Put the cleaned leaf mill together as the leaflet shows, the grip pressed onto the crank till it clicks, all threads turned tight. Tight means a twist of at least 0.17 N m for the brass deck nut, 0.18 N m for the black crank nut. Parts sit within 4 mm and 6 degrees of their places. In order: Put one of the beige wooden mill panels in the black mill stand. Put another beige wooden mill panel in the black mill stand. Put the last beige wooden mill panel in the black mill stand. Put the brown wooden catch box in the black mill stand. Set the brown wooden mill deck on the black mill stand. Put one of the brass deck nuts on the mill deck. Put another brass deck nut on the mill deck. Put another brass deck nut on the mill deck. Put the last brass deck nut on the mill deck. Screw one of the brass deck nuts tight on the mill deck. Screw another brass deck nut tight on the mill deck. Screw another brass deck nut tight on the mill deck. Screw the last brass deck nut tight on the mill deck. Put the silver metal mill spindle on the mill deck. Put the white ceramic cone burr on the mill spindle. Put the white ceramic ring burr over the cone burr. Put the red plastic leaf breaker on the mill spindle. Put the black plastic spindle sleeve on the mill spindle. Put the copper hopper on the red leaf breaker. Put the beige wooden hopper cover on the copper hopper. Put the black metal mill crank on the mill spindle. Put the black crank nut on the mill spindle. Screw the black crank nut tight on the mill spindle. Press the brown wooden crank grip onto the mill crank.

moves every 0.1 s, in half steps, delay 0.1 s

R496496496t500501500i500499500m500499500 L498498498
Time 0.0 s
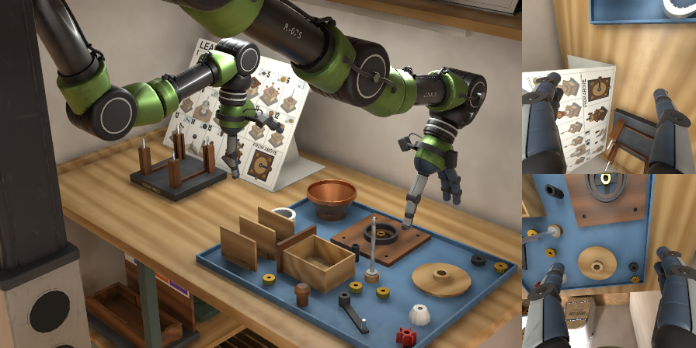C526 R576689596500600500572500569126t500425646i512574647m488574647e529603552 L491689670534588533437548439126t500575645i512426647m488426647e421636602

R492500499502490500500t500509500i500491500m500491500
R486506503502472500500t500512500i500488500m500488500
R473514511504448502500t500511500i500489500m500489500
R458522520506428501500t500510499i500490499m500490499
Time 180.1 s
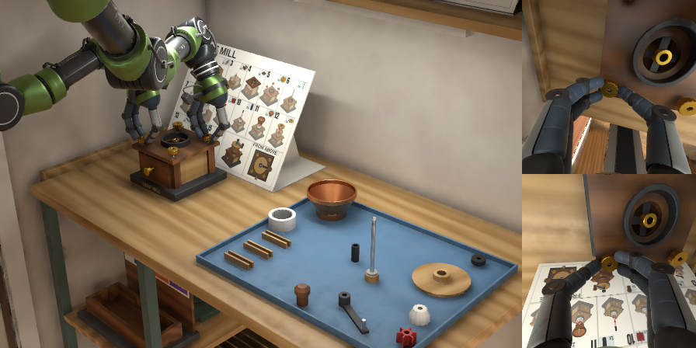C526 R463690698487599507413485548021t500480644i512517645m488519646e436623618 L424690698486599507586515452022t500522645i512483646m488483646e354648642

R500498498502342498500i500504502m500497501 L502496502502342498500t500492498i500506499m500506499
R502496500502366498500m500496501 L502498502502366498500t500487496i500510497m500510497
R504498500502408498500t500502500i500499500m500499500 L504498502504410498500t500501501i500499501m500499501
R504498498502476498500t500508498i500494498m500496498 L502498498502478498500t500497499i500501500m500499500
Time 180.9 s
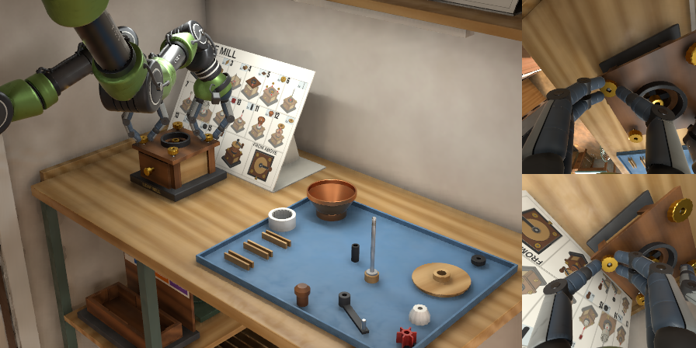C526 R463690698485599499401485496019t500481646i512516646m488517647e435626614 L424690698485599499599515505014t500518644i512487645m488487645e353648640

R499498494498658498500t500511495i500494497m500490496 L499498492498662498500t500492498i500506499m500505499
R499496494498634496500t500505498i500497499m500495498 L499498494498636496500t500496499i500503499m500503499
R499496494498592498500t500498501i500501501m500501501 L499498494498592498500t500501500i500500499m500500499
R501496494498524498500t500496501i500503501m500503501 L500500496498524498500t500502500i500499500m500499500
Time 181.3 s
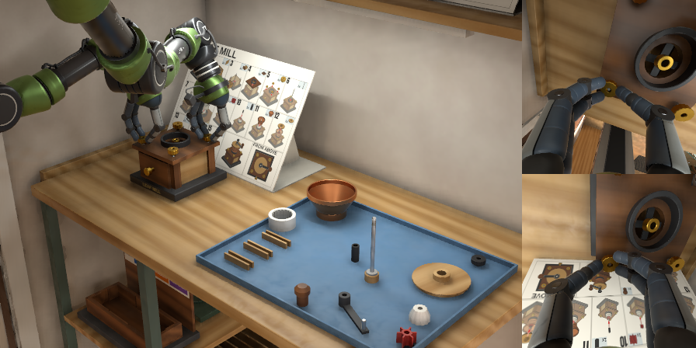C526 R463690698489599510428485567015t500483644i512514645m488516646e437619621 L424690697489599510572515433014t500518644i512486646m488487645e356647644

R502496498498448500500t500495501i500504501m500504501 L502500498498448500500t500503500i500497500m500497500
R502498498500388500500t500495500i500505500m500505500 L502500500500390500500t500503500i500497500m500496500
R502498500500354500500t500496500i500505500m500505500 L502498500500354500500
R502498500500342500500t500501499i500500501m500498499 L502498500502342498500t500498501i500498501m500500501
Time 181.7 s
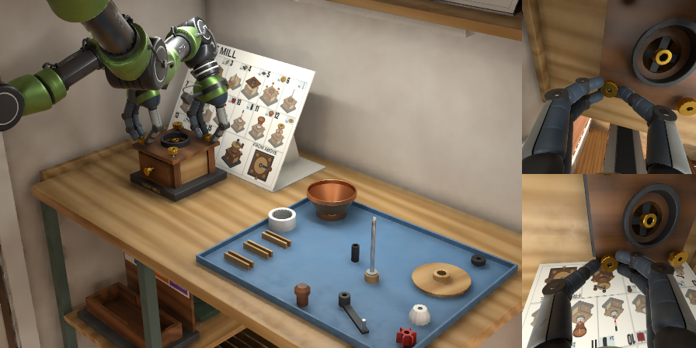C526 R463690698487599507414485548025t500477645i512519646m488520647e436623618 L424690698486599507586515452021t500522644i512483645m488484645e354648642

R502498500500340498500t500506499i500496500m500494499 L502496502502340498500t500498501i500498501
R502498500502366498500t500503500i500498500m500496500 L502498502502366496500t500497501i500498501
R504498500502408498500t500503501i500496500m500496500 L504496502502410496500t500499500i500501500m500499500
R502498498502478498500t500501500i500498500m500499500 L502498498502478498500t500494498i500505499m500503499
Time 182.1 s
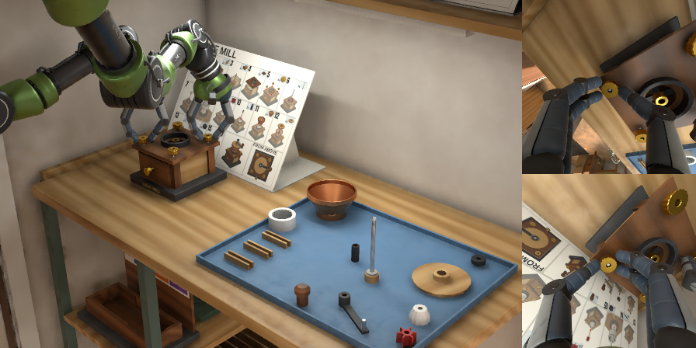C526 R463690698486599495405485472021t500480645i512518646m488517646e435628611 L424690698486599495595515528021t500521646i512481646m488484646e351648638

R502498496502552498500t500506497i500495498m500495498 L500498496502552500500t500490495i500509497m500506497
R499498494502612498500t500510496i500492497m500491497 L499498494502610500500t500490495i500508497m500507497
R499498494502646498500t500508497i500494498m500493497 L499498494500646500500t500489496i500509497m500508498
R499498494500658498500m500492497 L499498494500658498500m500505499
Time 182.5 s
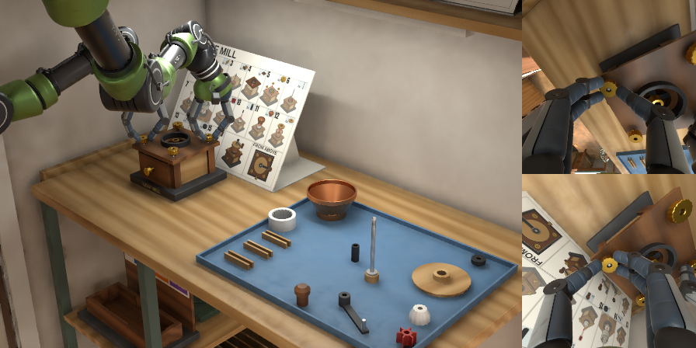C526 R463690698485599499401485495015t500483644i512513645m488516646e435626614 L424690698485599499599515506014t500517643i512486645m488487644e353648640

R499498492498660498500t500508497i500496499 L497500492498662498500i500505499
R499498492498634498500t500504499i500498499m500496499 L497500494498638498500t500495499i500502500m500502500
R501498494498592498500t500499500i500499500m500500501 L497500494496594498500t500501500i500499500m500500499
R502498496498524498500t500498500i500501500m500502500 L500500498498526498500t500502500i500498500m500498500
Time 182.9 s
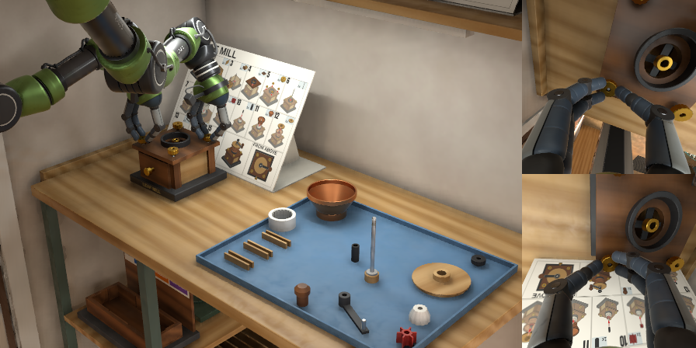C526 R463690698489599510428485567014t500483644i512513645m488516646e437619621 L424690697489599511573515433013t500517644i512487645m488488645e356647644

R502498498498448500500t500497500i500503500m500503500 L500502498498450500500t500503500i500497500m500497500
R502500500500388500500t500496500i500504500m500504500 L502502500500390500500i500497500m500497500
R502500500500354500500t500497500m500503500 L502500500500356500500
R502498500500342500500t500502501i500503501m500497500 L502498500500344498500t500501501i500498502m500498502
